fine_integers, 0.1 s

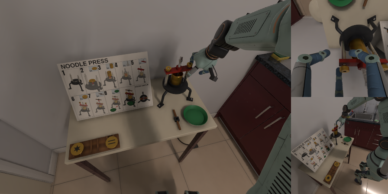R 567 -26 213, 42 10 -90, 23 95 22, 59, tips 0 -36 147, 31 18 147, -36 19 147. Base. Camera 50 210 653, 62 0 -78, 0 -100 0
56723,-2559,21252,3787,26905,2314,5905,0,-3599,14657,3068,1815,14696,-3635,1884,14743,0,0,0

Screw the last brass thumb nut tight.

55311,-2693,21397,3772,26909,2312,5239,0,-3607,14655,3073,1827,14690,-2770,1522,14534,-11,0,1
